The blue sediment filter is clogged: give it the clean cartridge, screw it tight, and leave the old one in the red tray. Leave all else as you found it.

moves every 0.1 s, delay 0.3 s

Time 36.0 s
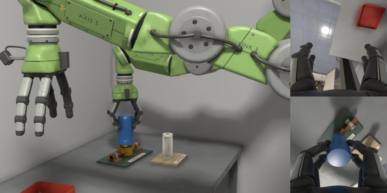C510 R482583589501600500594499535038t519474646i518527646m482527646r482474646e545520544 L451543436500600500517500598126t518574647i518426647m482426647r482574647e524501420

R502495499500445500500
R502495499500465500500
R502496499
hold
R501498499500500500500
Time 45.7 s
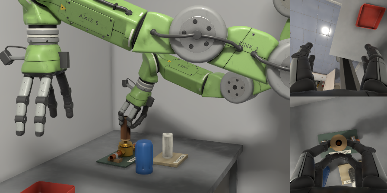C510 R485581586465590525558500581029t518478646i518523646m482505640r482494641e569539527 L451543436500600500518500598126t518574647i518426647m482426647r482574647e524501420

R478497452500492499500t500518493i500473489m500493496r500508496
R476498448499490499500i500474490m500494497r500506497
R475498447499489499500t500517494i500475491
R475498447499488499500m500494498r500505498
R476499446499487500500t500516494i500476491m500495498
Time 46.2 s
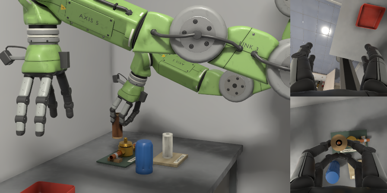C510 R477576570465591522552499586029t518479646i518524646m482505641r482494641e567537522 L451543436500600500518500598126t518574647i518426647m482426647r482574647e524501420

R476499447499486500500r500505498
R476499447499486500500i500477492r500504498
R475499447499486501500
R475499447499486501500t500516494m500496498
R476498447500487501500
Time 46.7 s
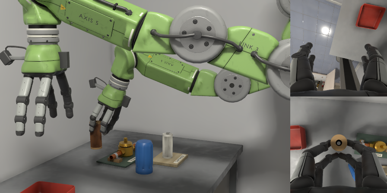C510 R463576541463592512530500595029t518478647i518523646m482506641r482493642e560536515 L451543436500600500518500598126t518574647i518426647m482426647r482574647e524501420

R476499447500487502500
R476499447499488502500i500478492
R477499450499489502500
R479502454500491502500
R484510464500493502500
